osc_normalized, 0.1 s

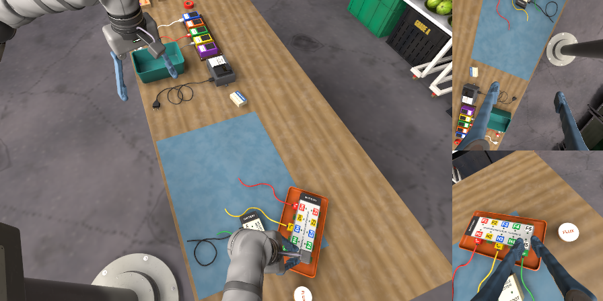R 728 -220 70, 53 -20 -82, -44 -89 -7, 16. L 549 275 410, -3 4 -100, -99 -12 2, 124. Camera 515 -240 871, 22 46 -86, 89 -46 -2

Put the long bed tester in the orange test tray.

[-0.040, -0.019, -0.011, 0.002, 0.034, -0.123, 0.76, 0.000, 0.000, 0.000, 0.000, 0.000, 0.000, -1.00]
